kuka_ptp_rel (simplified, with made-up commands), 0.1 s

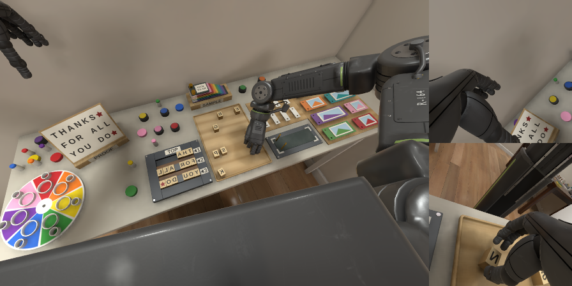R joints 92 49 -127 100 123 -69 -121, 364 -224 39, 0 0 -100, -91 42 0, 32, tips 13 17 104, 20 62 106, 5 61 105, -9 34 55, -18 33 50. L joints 148 62 -125 117 91 -71 52, 482 260 393, 0 0 -100, -100 0 0, 81, tips 13 10 103, 18 -89 104, 3 -90 105, -11 -90 102, -24 -88 86. Torso joints 738. Base. Head -13 61. Camera 117 -14 589, 47 -10 -88, -22 -98 0

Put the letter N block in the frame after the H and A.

R: PTP_REL {A1 -0.14, A2 -0.13, A3 -0.21, A4 -0.14, A5 0.02, A6 0.28, A7 -0.17}
R: GRIP(32.6)
